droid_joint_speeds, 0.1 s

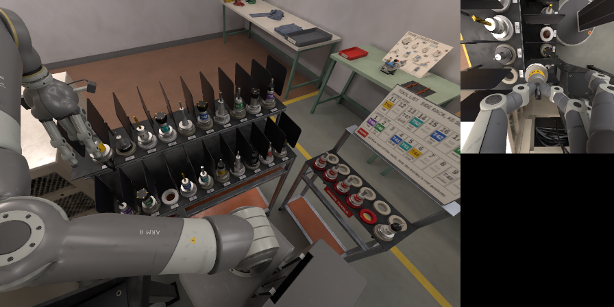R joints -68 58 -102 79 -71 -135 49, 581 192 1434, 0 -1 -100, -95 30 0, 3, tips 0 -14 175, 30 95 176, 0 12 178, -30 94 177. Torso joints 983. Base. Head -40 52. Camera -2 110 1845, 47 -40 -79, -64 -77 0

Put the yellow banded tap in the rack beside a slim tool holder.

[0.52, 0.11, 0.30, -0.81, 0.45, -0.22, 0.47, 1.00, 0.000, 0.000, 0.000, 0.000, 0.000, 0.000, 0.000, 0.000, 0.000, 0.000, 0.000, 0.000, 0.007, 0.000, 0.000, 0.00, 0.00, 0.00]
